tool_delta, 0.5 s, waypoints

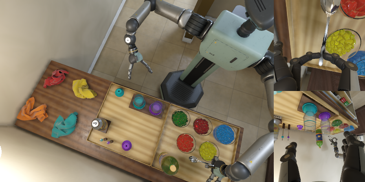R 13 948 383, 27 60 -75, 94 -1 33, 126, tips 0 -76 145, 23 74 147, 0 74 147, -23 74 147. L 485 1082 -219, -1 100 -8, 25 8 97, 4, tips 0 18 129, 23 -97 133, 0 -3 131, -23 -97 133. Base. Camera 1232, -1 96 27, 100 1 0

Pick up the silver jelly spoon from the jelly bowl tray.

R500499500500500500500t500501501i500499500m500500500r500500500 L501500501500500500496t500497498i500499500m500504496r500500500 B459361580
